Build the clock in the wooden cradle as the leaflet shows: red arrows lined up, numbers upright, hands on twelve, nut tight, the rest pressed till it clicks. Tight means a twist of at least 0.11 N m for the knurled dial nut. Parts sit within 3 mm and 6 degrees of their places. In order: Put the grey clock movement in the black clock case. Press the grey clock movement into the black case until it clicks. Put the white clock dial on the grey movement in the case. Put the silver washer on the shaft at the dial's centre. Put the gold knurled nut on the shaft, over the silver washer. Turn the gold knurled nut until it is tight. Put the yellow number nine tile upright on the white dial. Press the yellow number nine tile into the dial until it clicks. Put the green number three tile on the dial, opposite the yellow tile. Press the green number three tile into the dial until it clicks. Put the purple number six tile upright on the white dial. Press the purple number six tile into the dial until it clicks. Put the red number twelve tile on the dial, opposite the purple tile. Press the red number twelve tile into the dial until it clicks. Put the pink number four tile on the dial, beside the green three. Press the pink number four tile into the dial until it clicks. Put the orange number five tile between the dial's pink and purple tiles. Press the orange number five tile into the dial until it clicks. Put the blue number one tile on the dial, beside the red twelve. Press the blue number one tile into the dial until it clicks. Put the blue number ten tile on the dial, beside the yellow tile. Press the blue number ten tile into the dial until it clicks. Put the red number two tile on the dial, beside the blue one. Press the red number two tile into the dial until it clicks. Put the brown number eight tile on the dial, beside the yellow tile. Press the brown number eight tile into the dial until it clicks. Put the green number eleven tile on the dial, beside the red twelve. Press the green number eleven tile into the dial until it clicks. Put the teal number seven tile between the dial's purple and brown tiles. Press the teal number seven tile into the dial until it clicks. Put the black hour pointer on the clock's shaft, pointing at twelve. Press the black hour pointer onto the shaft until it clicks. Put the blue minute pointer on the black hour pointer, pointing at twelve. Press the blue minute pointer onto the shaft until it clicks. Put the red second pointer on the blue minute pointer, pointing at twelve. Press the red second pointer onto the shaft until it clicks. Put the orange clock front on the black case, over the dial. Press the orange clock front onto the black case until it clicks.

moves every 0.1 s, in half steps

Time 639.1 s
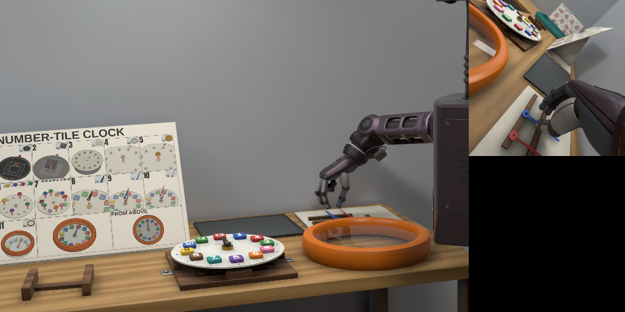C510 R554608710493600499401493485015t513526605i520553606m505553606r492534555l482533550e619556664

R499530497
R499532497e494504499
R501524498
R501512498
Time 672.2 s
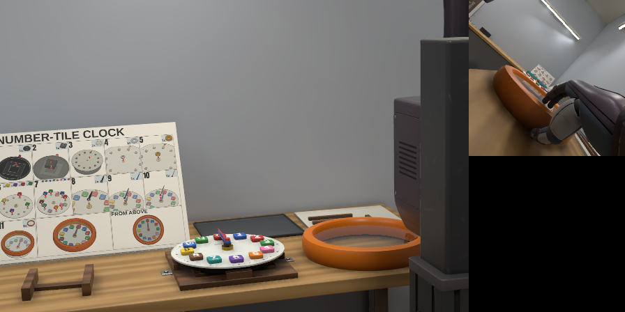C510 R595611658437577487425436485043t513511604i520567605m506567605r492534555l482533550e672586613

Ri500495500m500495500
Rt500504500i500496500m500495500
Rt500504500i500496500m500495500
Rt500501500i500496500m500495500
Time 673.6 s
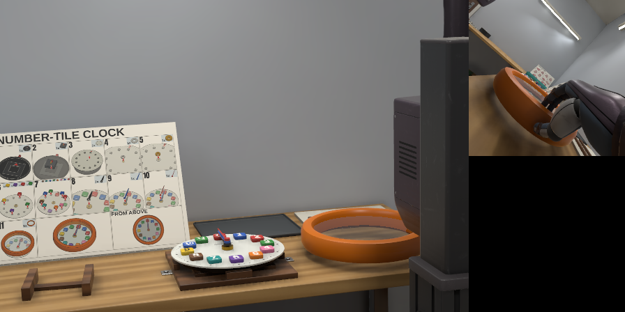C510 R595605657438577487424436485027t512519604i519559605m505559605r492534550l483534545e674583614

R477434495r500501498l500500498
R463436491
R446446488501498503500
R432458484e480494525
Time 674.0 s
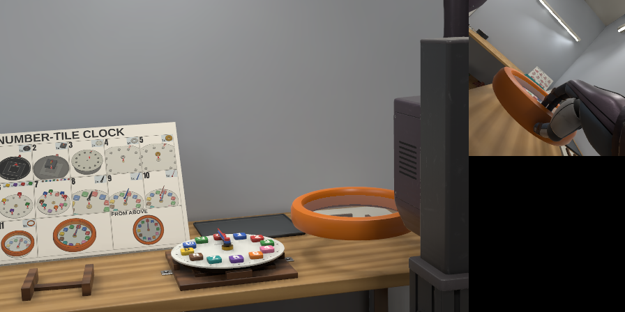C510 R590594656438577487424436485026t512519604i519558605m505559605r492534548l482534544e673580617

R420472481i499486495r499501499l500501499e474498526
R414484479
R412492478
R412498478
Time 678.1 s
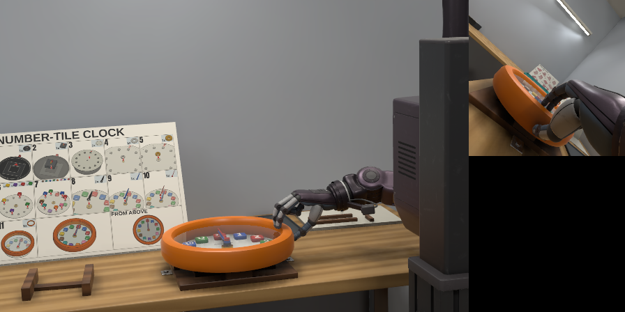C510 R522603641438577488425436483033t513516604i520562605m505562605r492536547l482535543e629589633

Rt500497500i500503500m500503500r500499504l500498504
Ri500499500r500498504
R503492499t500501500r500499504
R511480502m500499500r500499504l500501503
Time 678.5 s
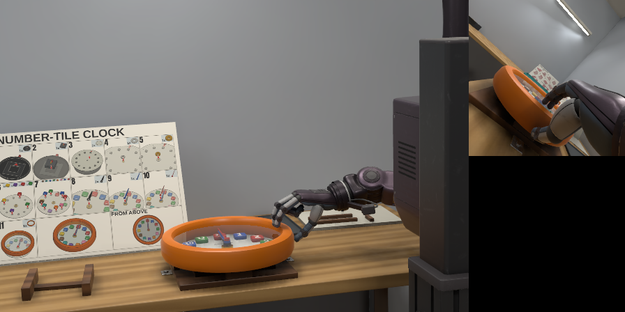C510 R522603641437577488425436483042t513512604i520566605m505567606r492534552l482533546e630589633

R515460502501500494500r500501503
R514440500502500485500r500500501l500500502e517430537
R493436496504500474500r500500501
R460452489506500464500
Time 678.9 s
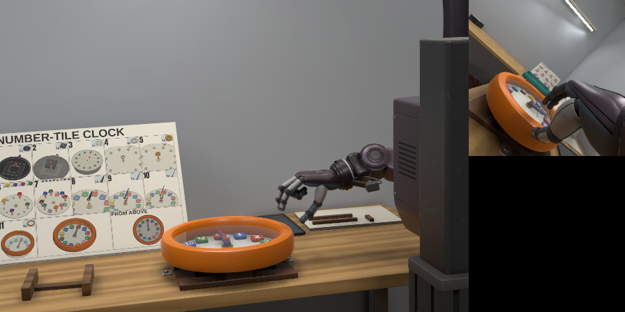C510 R525592642445583489419444483040t513512604i520566605m505566606r492534555l482533549e631577639

R420478481510500454500l501499501
R388500475511500448500
R375514473512500446500
R378518473511500448500
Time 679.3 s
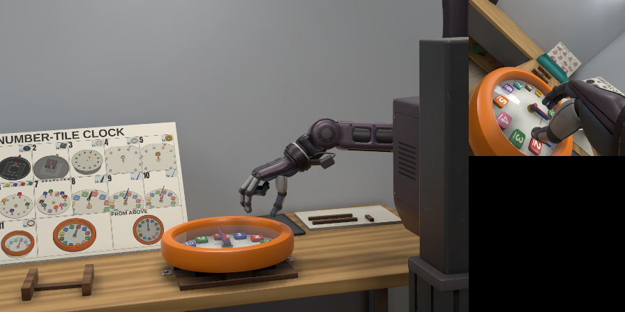C510 R506591638477597495405476479040t513512604i520566605m505566606r492534556l482532550e603558642

R400514475509500459500
R430510480506500471500
R463506488505502484500
hold
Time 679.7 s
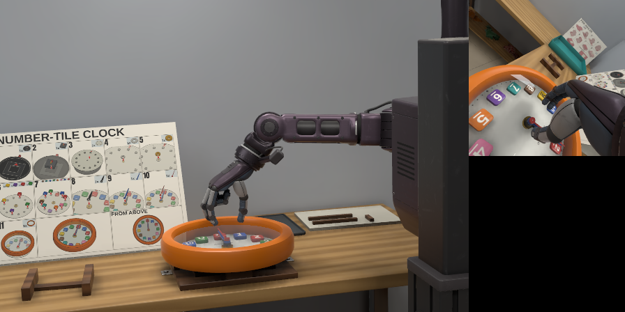C510 R491594635500600500402500479040t513512604i520566605m505566606r492534556l482532550e579552631

hold
hold
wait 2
R501500498
hold
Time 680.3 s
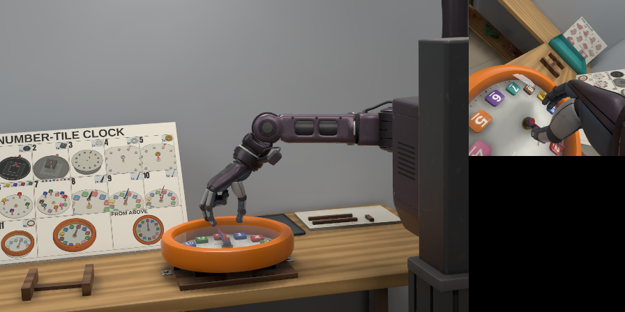C510 R491594634500600500402500480040t513512604i520566605m505566606r492534556l482532550e579552631

hold
hold
R500510500e500498500
R500522500
R500530500498498499500
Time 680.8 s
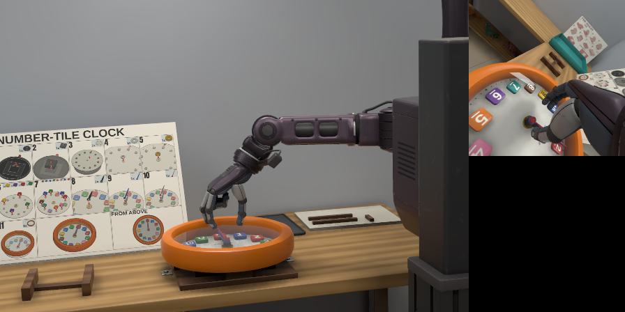C510 R491596635500600500402500480040t513512604i520566605m505566606r492534556l482532550e579552631

R501532498
R501530498
R501526498
R500534500t500501500
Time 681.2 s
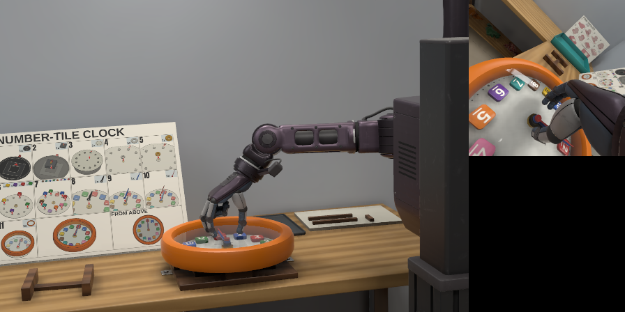C510 R491600635500600500402500479040t512513604i520566605m505566605r492534556l482532550e578555630

R500540500
R502540501
hold
Rt501501501
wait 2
R500524500t502490501i501511501m501511501
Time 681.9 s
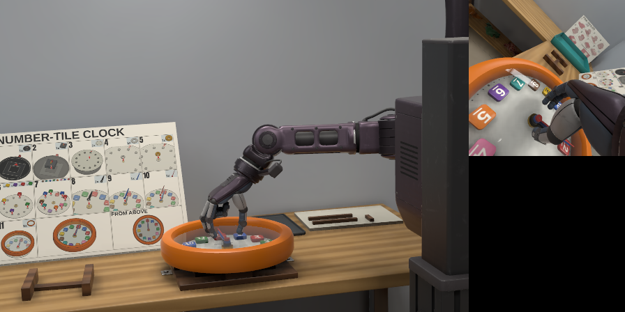C510 R491600634500600500402500479041t512513604i520566605m505566605r492534556l482532550e578555630

R500502500t502488501i501513501m501513501
R499466502t502485501i501514500m501514501
R497426501t500491500i501513499m500511500
R499398497t499500499i500501499m500501499e500438504
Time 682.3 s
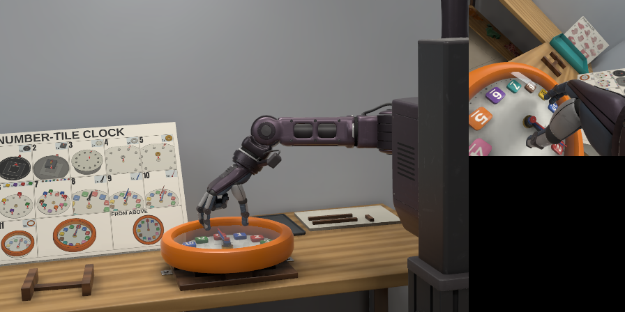C510 R491593635501600500402500479068t514499605i521580605m506580606r492534556l482532550e578552631

R502398497i499496500m499496500e498428499
R501420498t499503500e500438496
R501446498m500497500e500460496
R499472497t500501500i500499500
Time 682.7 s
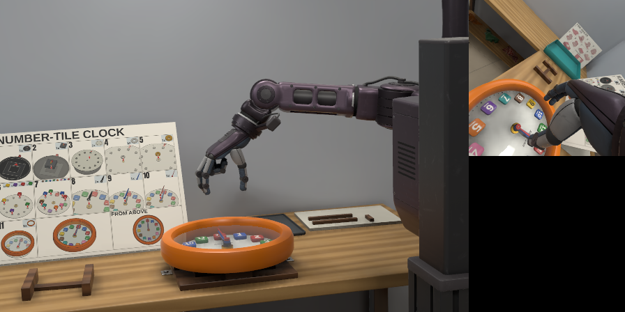C510 R491577635500600500402500479061t513502605i520576605m505576606r492534556l482532550e578540630

hold
hold
hold
hold
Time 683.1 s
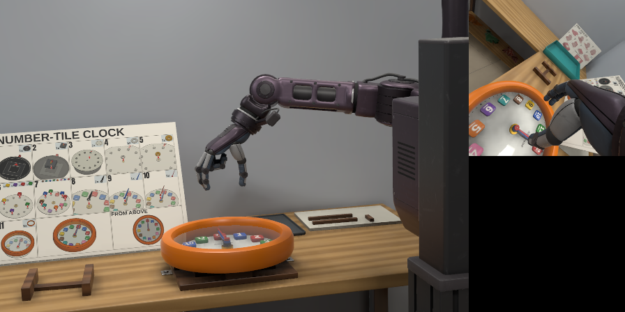C510 R491575635500600500402500479060t513503604i520576605m506576605r492534556l482532550e578539630

hold
hold
hold
hold
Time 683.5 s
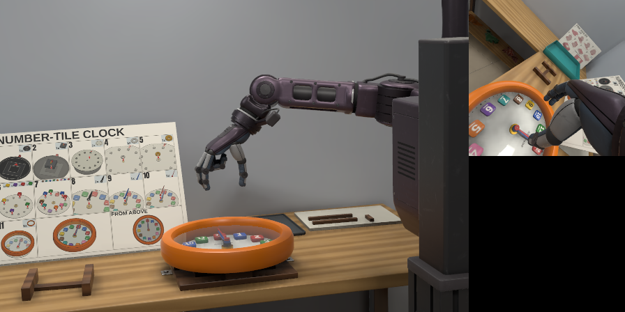C510 R491575635500600500402500479060t513503604i520576605m506576605r492534556l482532550e578539630

done
